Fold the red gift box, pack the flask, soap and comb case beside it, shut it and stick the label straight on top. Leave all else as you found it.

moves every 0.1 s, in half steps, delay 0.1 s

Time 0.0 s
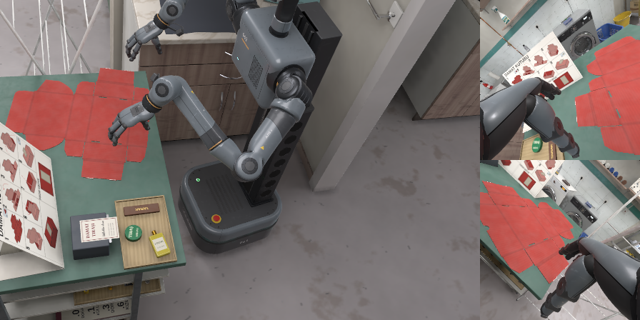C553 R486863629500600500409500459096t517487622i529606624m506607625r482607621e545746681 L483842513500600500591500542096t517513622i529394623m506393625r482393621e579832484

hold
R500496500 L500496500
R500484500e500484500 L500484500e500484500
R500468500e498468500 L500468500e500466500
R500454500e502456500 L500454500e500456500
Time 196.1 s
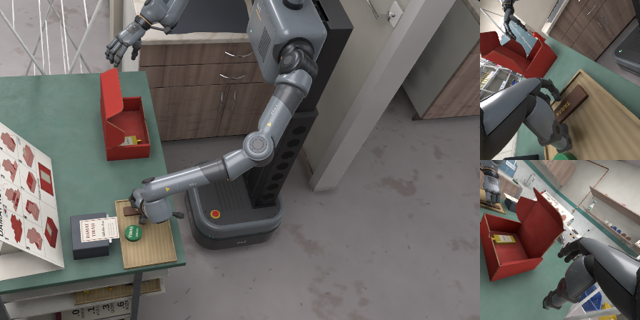C553 R469853606479595477438469428084t517497624i528596625m506597625r483597621e542794708 L499894469474597496523502403030t517486608i527422609m506456575r487460567e582804482

L500510500
L500510500
L500510500
L500500500
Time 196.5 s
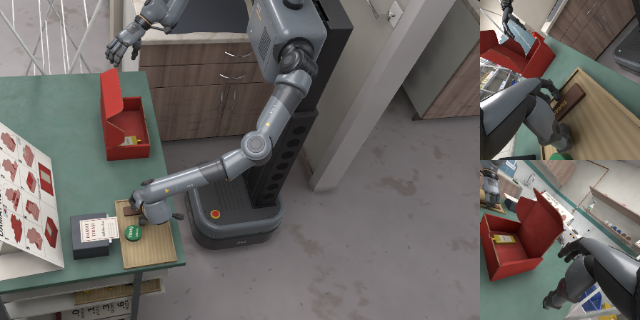C553 R469853607479595477438469428084t517497624i528596625m506597625r483597621e542794708 L499895469474597496523502403030t517485608i527422608m506456575r487460567e580806483

hold
hold
hold
hold
hold
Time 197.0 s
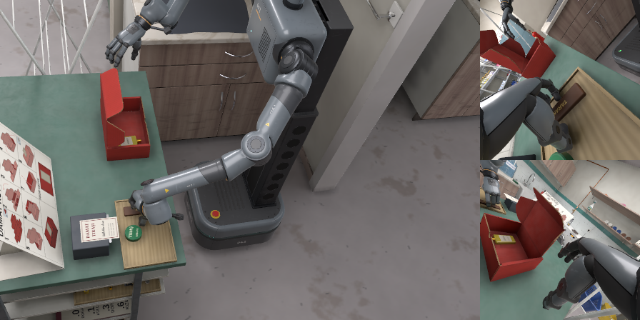C553 R469853606479595477438469428084t517497624i528596625m506597625r483597621e542794708 L499895469474597496523502403030t517486608i527422609m506456575r487460567e581805483

Lt500498499i500502500
Lt500495499i500505500
hold
Lt500495500i500505500
Li500505500
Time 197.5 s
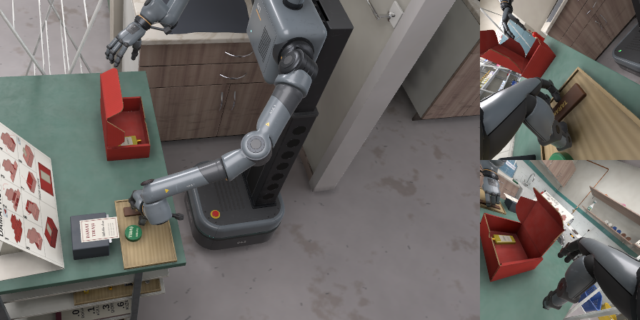C553 R469853606479595477438469428084t517497624i528596625m506597625r483597621e542794708 L499895469474597496523502403024t517482607i526426609m506456575r487460567e581805483

Lt500497500i500505500
Lt500498500i500505500
Lt500501500i500501500
Lt501497499i500504498m500500498r500500499
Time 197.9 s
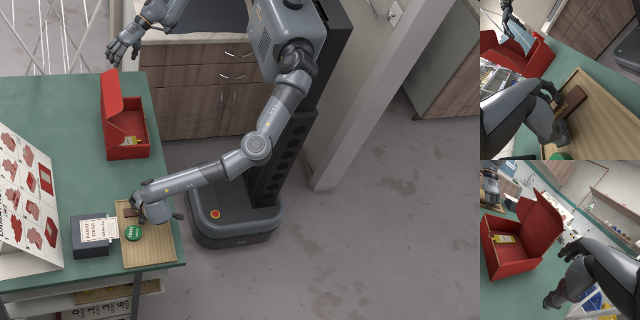C553 R469853606479595477438469428084t517497624i528596625m506597625r483597621e542794708 L499895469474597496523502403019t517479608i526431609m506456575r487460567e581805483

Lt501492498i500507497m500500497r500500497
Lt501489497i499509496
Lm500500497r500500497
Lt501489497i499511496m500500497r500500497
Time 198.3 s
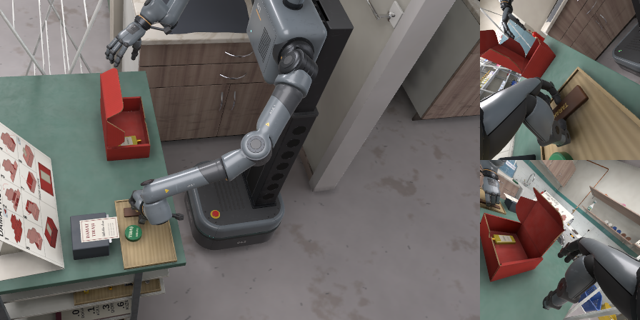C553 R469853606479595477438469428084t517497624i528596625m506597625r483597621e542794708 L499895469474597496523502403017t517478607i526432608m506456572r487460564e581805483

Lt502489497m500500497r500500497
Lm500500497r500500497
L499498502m500500497r500500497
L501486503
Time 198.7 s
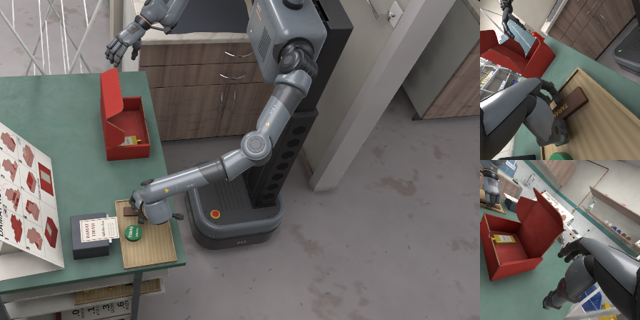C553 R469853606479595477438469428084t517497624i528596625m506597625r483597621e542794708 L499895469474597496523502403016t516477608i526432608m506456569r487460561e581805483

L502470501m500500497r500499498
L502446501500502500500
L503426503
L502422518501502498500m500499498r500499499
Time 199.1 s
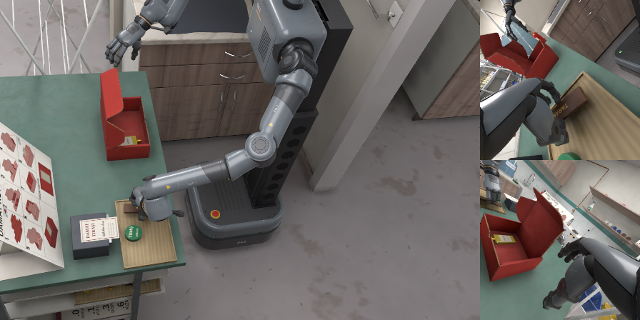C553 R469853606480595477438469428084t517497624i528596625m506597625r483597621e542794708 L499887470474597496522502403016t516477608i526432608m506456565r487459558e586800478

L501434537
L498452563501498496500e526464482
L497468589499498496500e520468486
L496478603499498496500e516478491
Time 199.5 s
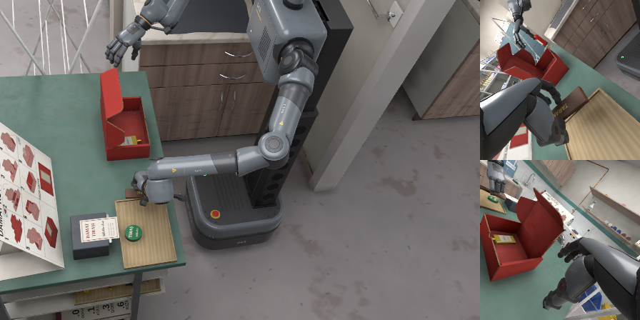C553 R469853606479595477438469428084t517497624i528596625m506597625r483597621e542794708 L499875477475597496523502403016t516477608i526432608m506455564r487458557e591794474

L498480606501496496500e507484494
L498482606502496494500
L498482606499498496500t504489496r500499499
L491486605499498497500
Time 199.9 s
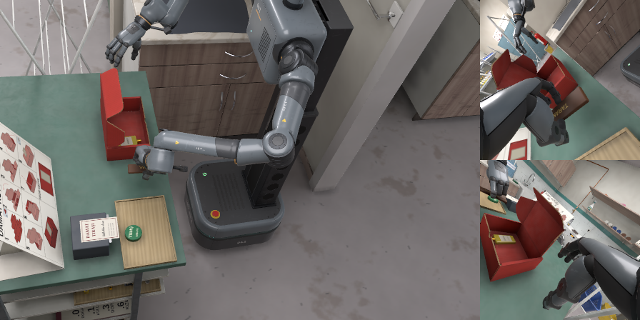C553 R469853607479595477438469428084t517497624i528596625m506597625r483597621e542794708 L498870499479598495525501403016t516477608i526432608m506455564r487458557e593790473

L485490605501498498500
L481496606501498498500
L479500605e458512517
L475500604
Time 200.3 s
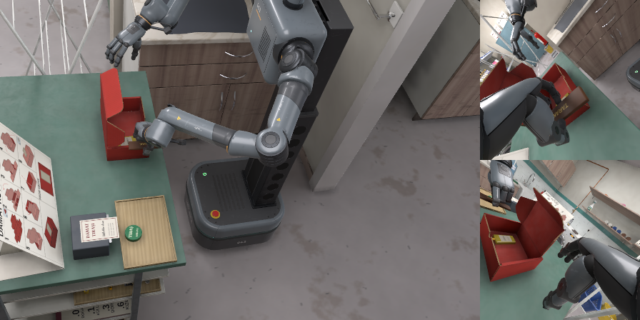C553 R469853606479595477438469428084t517497624i528596625m506597625r483597621e542794708 L495868522481598494527500404016t516477608i526432609m506455564r486457556e588792475

L472502600502498501500
L460510592500498506500
L446518578498498516500
L432524569499500521500
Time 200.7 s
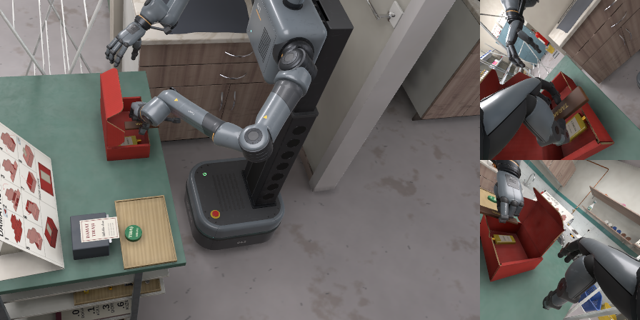C553 R469853607479595477438469428084t517497624i528596625m506597625r483597621e542794708 L488869544479598494528500404016t517476608i526432609m506455564r486457556e577797481

L425528560498500523500
L447520540498500518500
L479508516
hold
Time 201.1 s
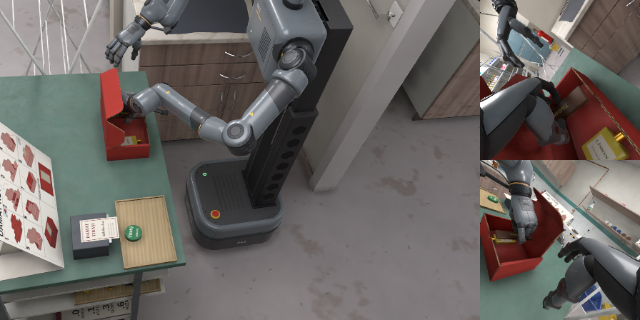C553 R469853607480595477438469428084t517497624i528596625m506597625r483597621e542794708 L473874557466594493527503404016t517476608i526432609m506455564r486457556e567805491

hold
hold
hold
L498502499
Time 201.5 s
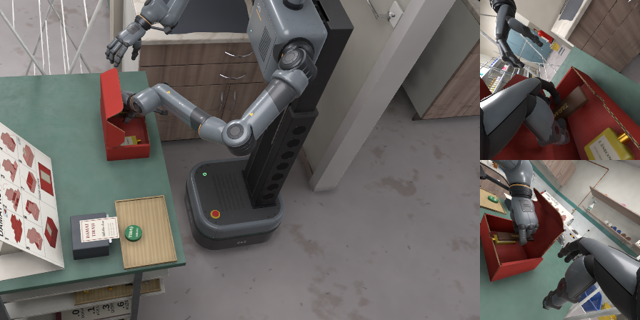C553 R469853606479595477438469428084t517497624i528596625m506597625r483597621e542794708 L473874557465593493528503404016t517476608i526432609m506455564r486457556e567805491

hold
L499500497
hold
hold
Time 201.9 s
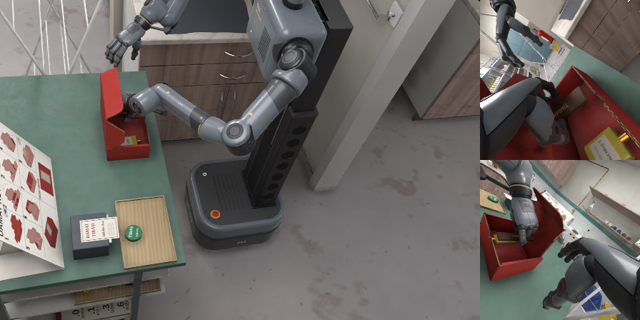C553 R469853606479595477438469428084t517497624i528596625m506597625r483597621e542794708 L473874557465593493528503404016t517476608i526432609m506455564r486457556e567805491

hold
L498532499500500494500
L496562499502500490500
L494574498504500489500
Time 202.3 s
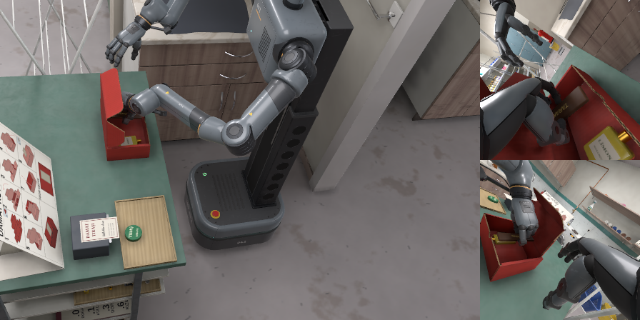C553 R469853606479595477438469428084t517497624i528596625m506597625r483597621e542794708 L473877556467594493528502404016t517476608i526432609m506455564r486457556e566806492

L495572496504500489500
L496560499503500492500
L501542498501500496500
L503524492e495502507
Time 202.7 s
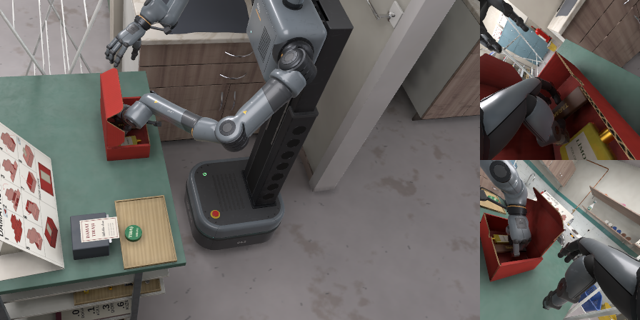C553 R469853606480595477438469428084t517497624i528596625m506597625r483597621e542794708 L472893556474597495528503404016t517476608i526432609m506455564r486457556e563812500

L507516481
L506516472
L508514467
L505514474
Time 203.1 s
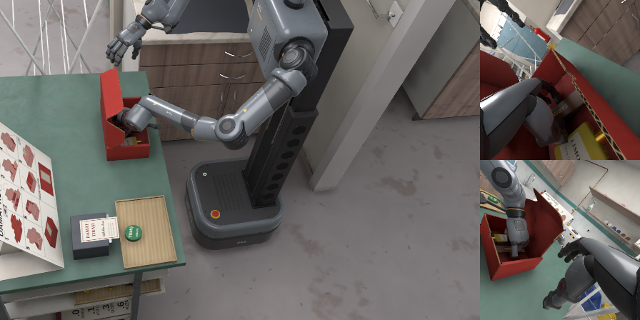C553 R469853607479595477438469428084t517497624i528596625m506597625r483597621e542794708 L473894554474596494527502404016t515476607i526432609m506455564r486457556e563811499

hold
L505514493t506490497
hold
L498502499500500500500
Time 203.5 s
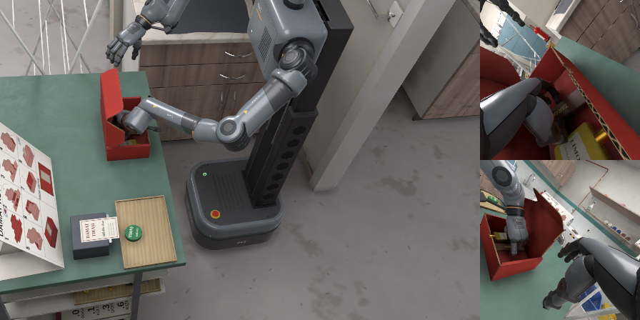C553 R469853607479595477438469428084t517497624i528596625m506597625r483597621e542794708 L473894552474596494528501404016t515476607i526432609m506455564r486457556e563811498

hold
hold
hold
hold
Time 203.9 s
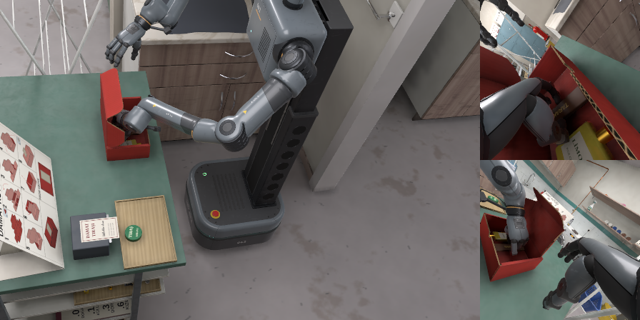C553 R469853606479595477438469428084t517497624i528596625m506597625r483597621e542794708 L473894552474596493528501404016t517476608i526432609m506455564r486457556e563810498

L500500500500500500500
hold
hold
hold
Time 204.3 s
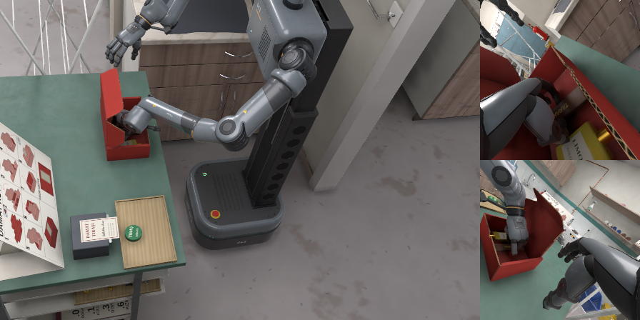C553 R469853606479595477438469428084t517497624i528596625m506597625r483597621e542794708 L473894552474596493527500404016t517476608i526432609m506455564r486457556e563810498

L500500500500500500500
L500500500
hold
hold
Lt503491497i499510496
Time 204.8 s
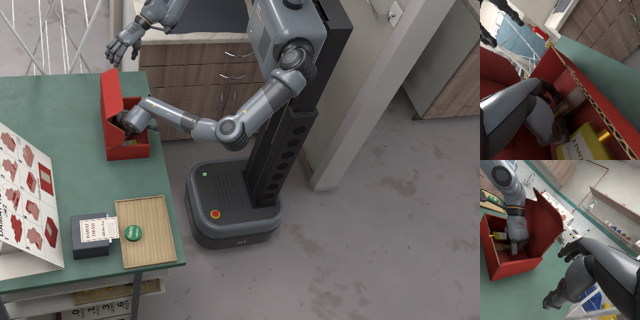C553 R469853606479595477438469428084t517497624i528596625m506597625r483597621e542794708 L472894552474596493527500404017t517476608i526432609m506455564r486457556e563810498

L503506497502500501500t501496499i499505499
L507512494504500499500t500501500i500499500
L507514494504500499500
Lt501502500i500498500
Lt502504501i500498500
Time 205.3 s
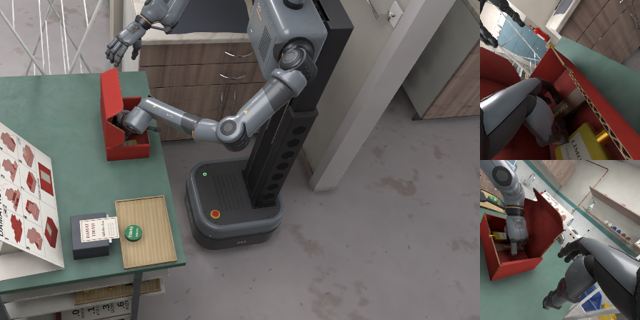C553 R469853607479595477438469428084t517497624i528596625m506597625r483597621e542794708 L473894552474596494527502404018t516477608i526430609m506455564r486457556e564811498

L503512492503498499500t502506501i500496500m500500501
Lt502507500i500496499m500501505r500501505
R499500496 Lt503506500m500500506
Li500499500m500500506r500501505
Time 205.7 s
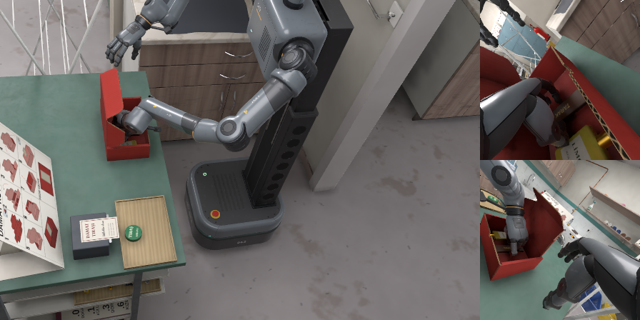C553 R469853607479595477438469428084t517497624i528596625m506597625r483597621e542794708 L473894552474596494528501404024t515481607i526426609m506456567r487458559e564811498

R499500497 Lt504503500m500500506r500501505
L504512495m500501505r500501505
Lr500501504
R498500499 L503512497t504501501
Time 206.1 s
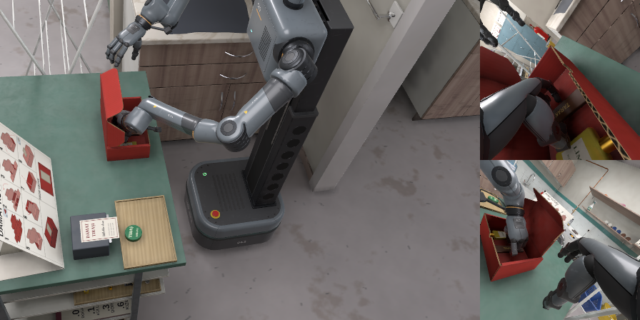C553 R469853606479595477438469428084t517497624i528596625m506597625r483597621e542794708 L473894551474596494528501404027t516484607i527425609m506456574r487459565e564811498

Lt504500501
hold
Lt504500500
L505508498t504500500
L508478496502500501500t505499500
L510440497501500503500t504499500
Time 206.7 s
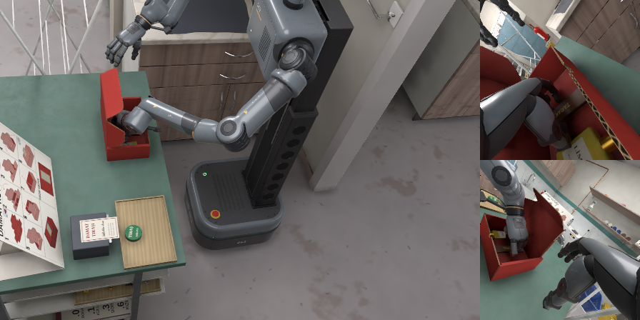C553 R469853606479595477438469428084t517497624i528596625m506597625r483597621e542794708 L473894551475597494528501404026t518484608i527425609m506457574r487460566e564811498

L514416497501494504500t500499500
L527420495500484500500t497499500
L545436489501470496500
L559452483503458492500
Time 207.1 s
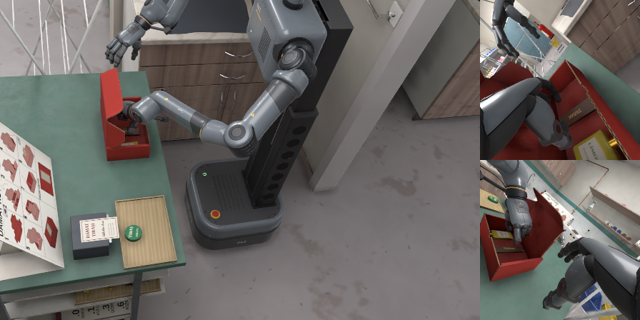C553 R469853606479595477438469428084t517497624i528596625m506597625r483597621e542794708 L479876549475596490539501408025t518482608i527425609m506457574r487460566e572804487

L567460480503452491500
L566462477503452491500
R500500500 L544474484502466494500
L519490494
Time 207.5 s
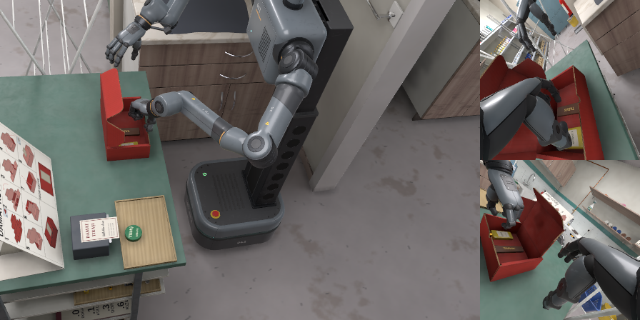C553 R469853606479595477438469428084t517497624i528596625m506597625r483597621e542794708 L492868545484598487566501425025t518482608i527425609m506457574r487460566e585804480

L503500499499498497500
hold
hold
hold
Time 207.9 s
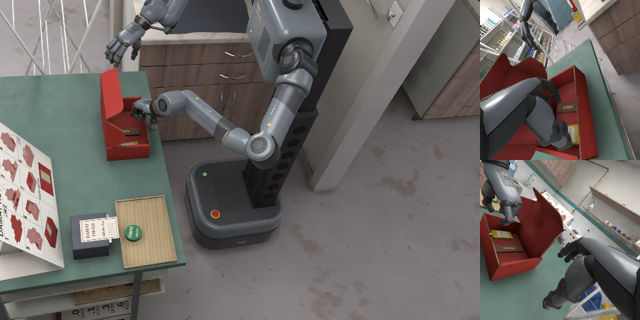C553 R469853607480595477438469428084t517497624i528596625m506597625r483597621e542794708 L492868545485598486567500426025t518482608i527425609m506457574r487460566e585804480

hold
L502500501
L502500501
hold
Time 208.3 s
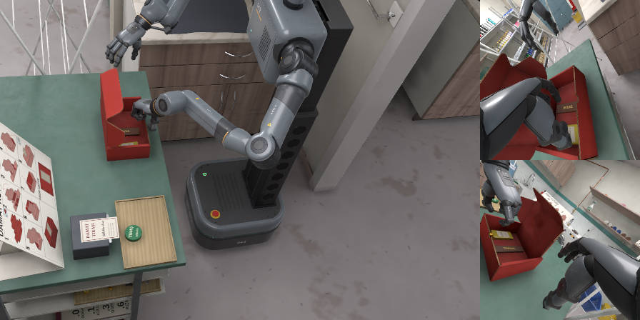C553 R469853606479595477438469428084t517497624i528596625m506597625r483597621e542794708 L493868545485598486567500426025t518482608i527425609m506457574r487460566e585804480

hold
L502498501
hold
Li500500501
Lt499503506i500495508m500499508r500501503
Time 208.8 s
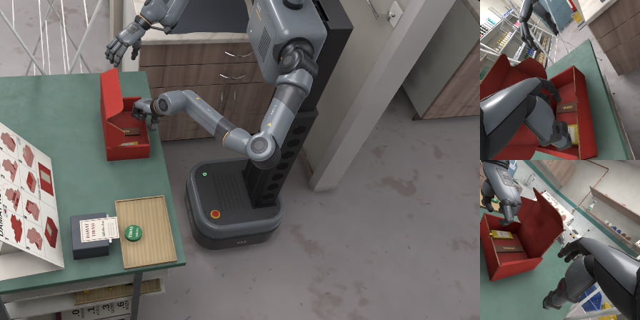C553 R469853606479595477438469428084t517497624i528596625m506597625r483597621e542794708 L493868545485598486567500426025t518482608i527425609m506457574r487460566e586804480

Lt499512513i501483514m500492527r501501519
Lt499524514i502474513m500466545r499479547
L500500500t500525508i502479506m500443540r496445551
Lm500445522r495439534
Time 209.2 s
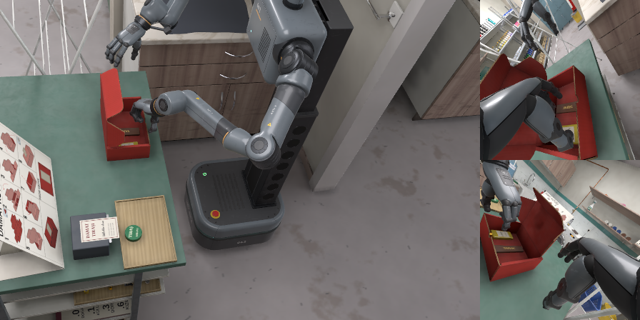C553 R469853606479595477438469428084t517497624i528596625m506597625r483597621e542794708 L493868545485598486567500426074t517504623i529399625m506428620r486442613e586804480

Lt501508499i500495499m500471505r496453509
Lt500504499m500487499
Lr499491498
Li500499500m500496500
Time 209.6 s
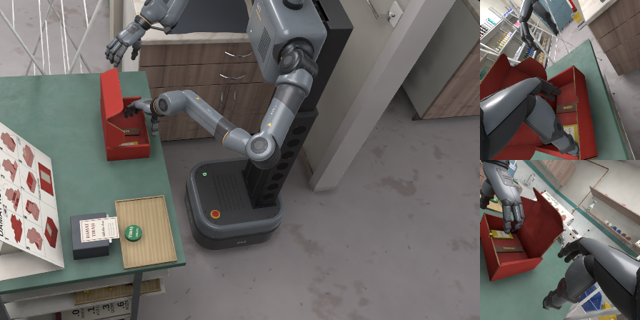C553 R469853606479595477438469428084t517497624i528596625m506597625r483597621e542794708 L493868545485598486567500426096t517512622i529394624m506396625r482396622e586804480

L502500494500498500500t500492501i499506501m500503500r500500499
L516498463500490500500t500489502i499512501m500510500r501507500
L530498424500482500500t500490501i499515501m500512500r501512500
L540498402502476501500t500492501i500505500m500512500r501512500
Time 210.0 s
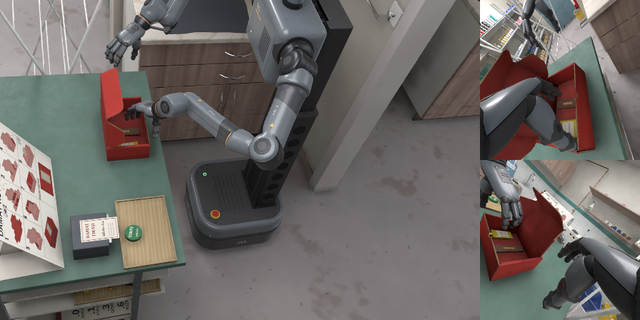C553 R469853607480595477438469428084t517497624i528596625m506597625r483597621e542794708 L495868540486598485570500429086t517504623i528404625m506400624r483398621e588803479

L541496400502474501500t500494500i500504500m500506500r500504500
L536496402500470500500t500498500i500501500m500500501r500505500
L529494410500464500500t500494500i500505500m500500501
L521494420502452501500t500499500i500501500m500502500r500501500
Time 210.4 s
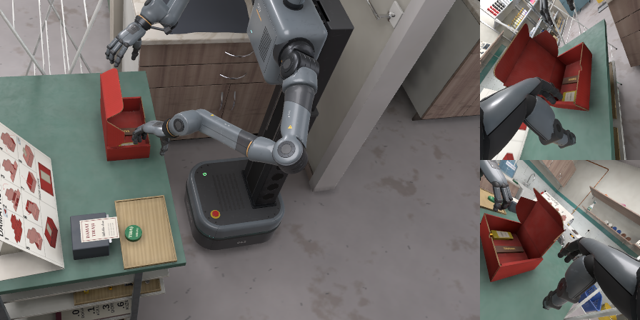C553 R469853606479595477438469428084t517497624i528596625m506597625r483597621e542794708 L503867518488598483584501445074t517498623i528409625m506407625r483408621e603796473

L515494431503440499500t500495500i500502500m500502499r500501500
L511492434503434499500t500501500i500499500m500502499
L509492433504432501500m500501500
L508492433504432501500
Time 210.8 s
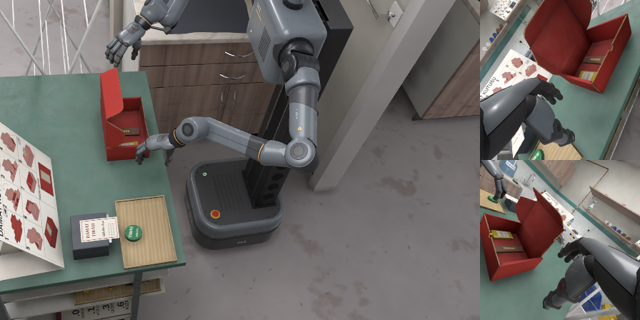C553 R469853606479595477438469428084t517497624i528596625m506597625r483597621e542794708 L507865501497599483600502493069t517496624i527410625m506410624r484409621e614796473

L508492433504432499500
L503494433503430499500e495522507
L499498432502430501500e486524508
L494502430502432501500
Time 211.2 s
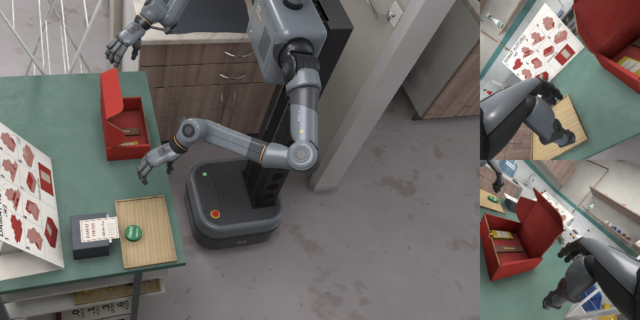C553 R469853606479595477438469428084t517497624i528596625m506597625r483597621e542794708 L509863486504599487590502543070t517496624i527410625m506410625r484410621e614801474

L488506428501432503500
L483512425501432503500
L480514427501432503500
L477514428501432504500
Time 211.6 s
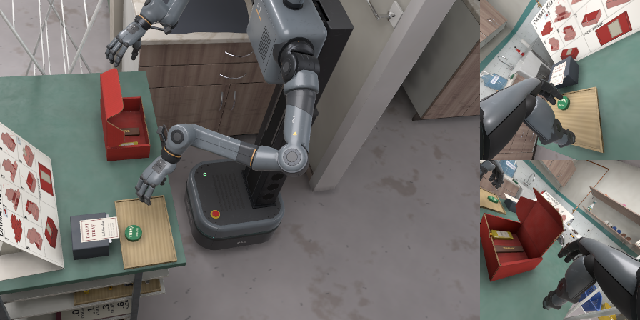C553 R469853606479595477438469428084t517497624i528596625m506597625r483597621e542794708 L506866470507599492557502582070t517496624i528410625m506410625r484410621e607809478

L477516428501432504500
L478518432501432503500e428524527
L477522436501432503500e421518529
L476540438501436503500e414516537
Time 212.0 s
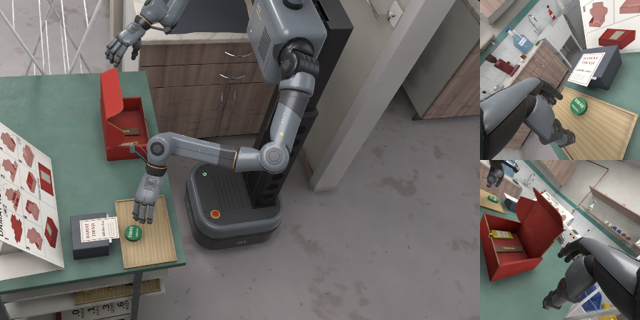C553 R469853606479595477438469428084t517497624i528596625m506597625r483597621e542794708 L502870455507600497510502599070t517496624i528410625m506410625r484410621e592815484

L476558444499444502500
L483544466498466499500
L493518491498488499500
hold
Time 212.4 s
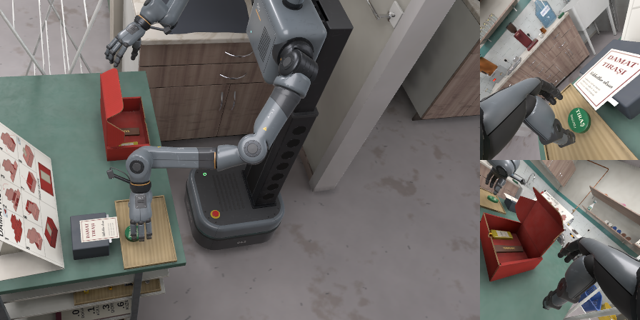C553 R469853606480595477438469428084t517497624i528596625m506597625r483597621e542794708 L499878447507600499483502599070t517496624i528410625m506410625r484410621e580816490

L501498503
L499502502
L496520501
L493542502
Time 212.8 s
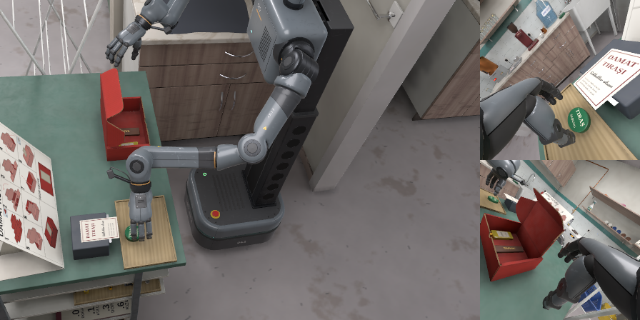C553 R469853606479595477438469428084t517497624i528596625m506597625r483597621e542794708 L499880447507600499483502599070t517496624i528410625m506410625r484410621e579817491

L493550502
L494546500
L496540499
L500534500
